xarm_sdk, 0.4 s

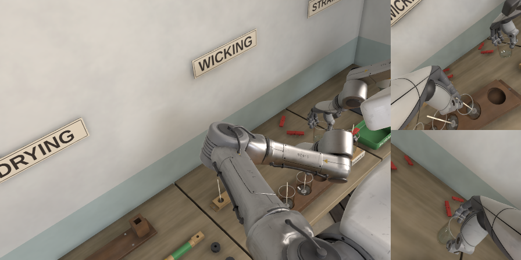R 578 -486 70, 0 0 -100, 100 1 0, 52, tips 13 16 134, 25 85 136, 6 82 135, -11 84 131. L 444 -222 131, 3 -2 -100, -100 0 -3, 0, tips 16 -38 135, 18 -55 135, 7 -47 78, -11 -43 70. Base. Camera -53 475 1040, 66 -40 -64, -61 -78 -14
right.set_servo_cartesian([578.1, -486.4, 70.0, -179.9, -0.2, 90.4])
right.set_gripper_position(424)
right.move_thumb(12.9, 15.9, 134.1)
right.move_index(25.2, 85.2, 136.0)
right.move_middle(6.3, 82.4, 135.4)
right.move_ring(-11.0, 83.6, 131.1)
left.set_servo_cartesian([444.5, -222.5, 131.2, -178.3, -1.2, -89.9])
left.set_gripper_position(0)
left.move_thumb(16.4, -37.7, 134.9)
left.move_index(18.1, -54.5, 135.3)
left.move_middle(6.8, -47.0, 77.6)
left.move_ring(-10.8, -43.4, 69.6)
base.move(0.0, 0.0, 0.0)

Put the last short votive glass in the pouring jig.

right.set_servo_cartesian([578.5, -487.0, 69.2, -180.1, -0.1, 90.4])
right.set_gripper_position(274)
right.move_thumb(13.0, 21.8, 133.3)
right.move_index(24.4, 78.2, 134.7)
right.move_middle(6.4, 79.6, 134.7)
right.move_ring(-11.0, 75.5, 131.1)
left.set_servo_cartesian([444.0, -222.5, 139.9, -178.3, -1.3, -89.9])
left.set_gripper_position(123)
left.move_thumb(15.1, -27.7, 134.1)
left.move_index(16.7, -72.0, 135.0)
left.move_middle(6.8, -47.0, 79.6)
left.move_ring(-10.8, -43.4, 70.1)
base.move(-0.1, 0.1, 0.0)
